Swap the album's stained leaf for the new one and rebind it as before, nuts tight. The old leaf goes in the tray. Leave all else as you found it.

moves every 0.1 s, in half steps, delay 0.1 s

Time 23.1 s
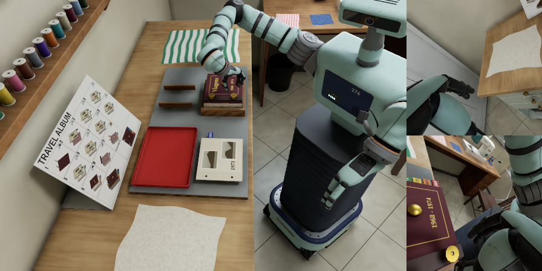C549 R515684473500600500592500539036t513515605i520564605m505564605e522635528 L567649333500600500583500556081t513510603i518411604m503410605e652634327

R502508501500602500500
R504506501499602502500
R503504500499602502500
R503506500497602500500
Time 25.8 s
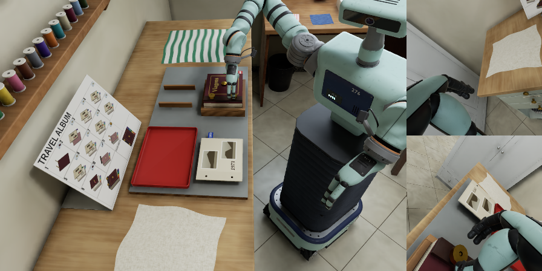C549 R516694473501600500473500404037t513514605i520564605m505564605e554638559 L567649333500600500583500556081t513510603i518411604m503410605e652634327

R502512501
hold
hold
hold
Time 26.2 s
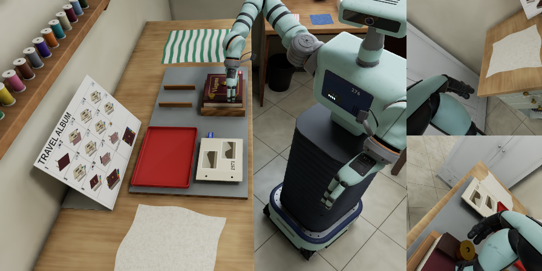C549 R516697474501600500473500404037t513514605i520564605m505564605e554638559 L567649333500600500583500556081t513510603i518411604m503410605e652634327

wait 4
Rt500505500i500495500m500495500
hold
Rt500505500i500495500
Rt500500499i500495500m500495500
Rt500499500i500495500
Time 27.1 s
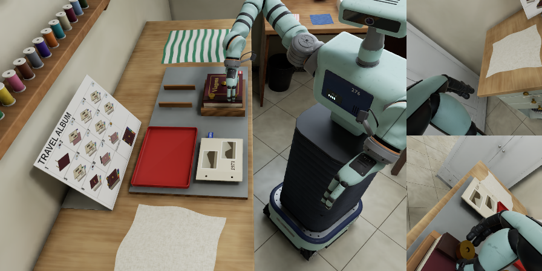C549 R516697474501600500473500404028t513518605i520558605m505559605e554638559 L567649333500600500583500556081t513510603i518411604m503410605e652634327

R501496498i500495500m500495500
Ri500495500m500495500
Ri500494500m500495500
Ri500499500m500495500
